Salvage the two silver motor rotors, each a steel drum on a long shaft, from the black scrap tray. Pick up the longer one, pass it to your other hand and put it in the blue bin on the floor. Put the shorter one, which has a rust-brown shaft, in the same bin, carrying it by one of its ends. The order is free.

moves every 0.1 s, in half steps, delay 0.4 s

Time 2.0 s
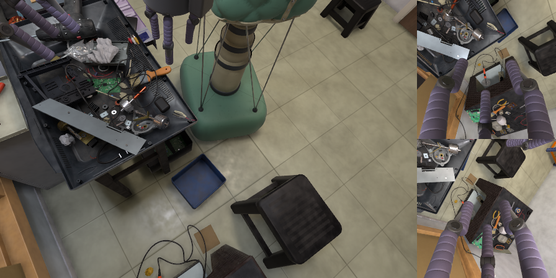C567 R456558307549587494585453525039e456456377 L488580329497600502589502546056e549474377

hold
hold
hold
R502496504 L502496504
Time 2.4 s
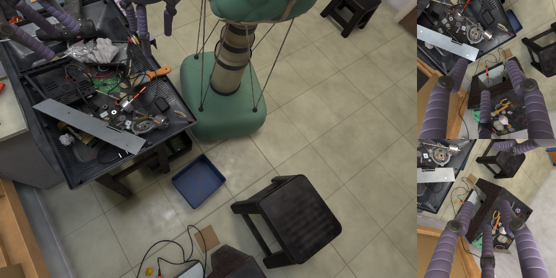C567 R456558307549587494585453525039e456456377 L481578330496600502588502548056e544477379

R503494505 L505494504
L505492504
hold
L502496504
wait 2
L501498502
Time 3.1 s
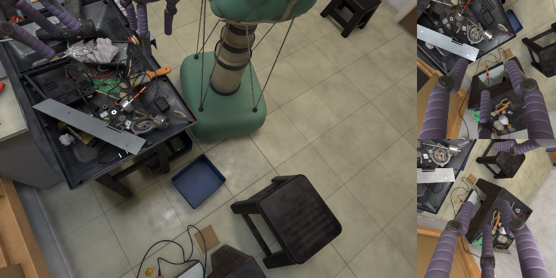C567 R456557307550587494585453525039e457456378 L481577330496600502588503548056e544477379

R502504504e497514495 L502504504e495514496
R502514504e497524495 L502516504e495526496
R502528504e497538495 L502530504e495538496
R501540502e497550495 L501540502e496550497
R502550504e496558493 L503548501e496558497
R502560504e495562491 L504558503e495564496
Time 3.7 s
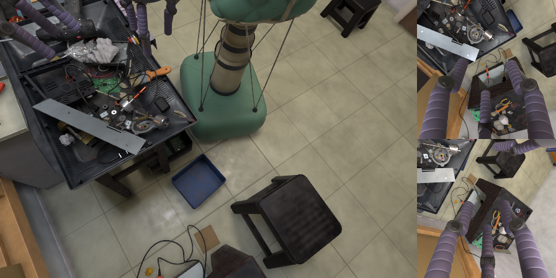C567 R456558307549587494585453525039e457456378 L481578330496600502588503548056e544477379

R502554504e495558491 L504556503e495560496
R503548501e496552493 L501548502e495554496
R503540501e497550495 L501540502e496552497
R503544501e497554495 L501544502e496556497
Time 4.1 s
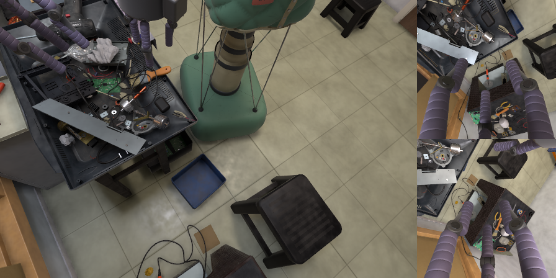C567 R456567307550587494585453525039e456466377 L481587330496600502588503548056e544486379

R502550504e497558495 L502550504e496560497
R502548504e497558495 L502550504e496560497
R502548504e497558495 L501548502e496560497
R501546502e498558496 L501546502e496558497
